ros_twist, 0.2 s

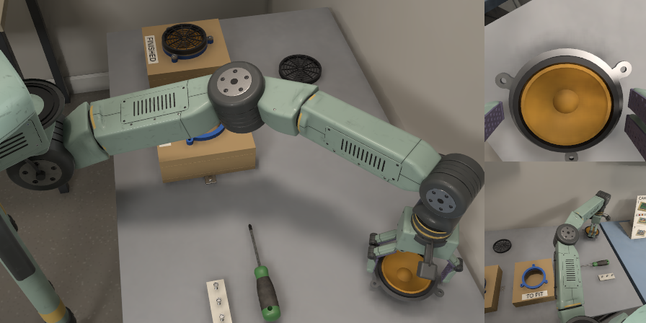R 627 -530 52, 0 1 -100, -60 80 0, 114. Base. Camera 124 -688 873, 40 50 -77, 78 -63 0

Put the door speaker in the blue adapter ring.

twist: {linear: {x: 0.000, y: 0.000, z: 0.000}, angular: {x: 0.00, y: 0.00, z: 0.00}}
gripper: {position: 0.089}
cmd_vel: {linear: {x: 0.000, y: 0.000}, angular: {z: 0.00}}
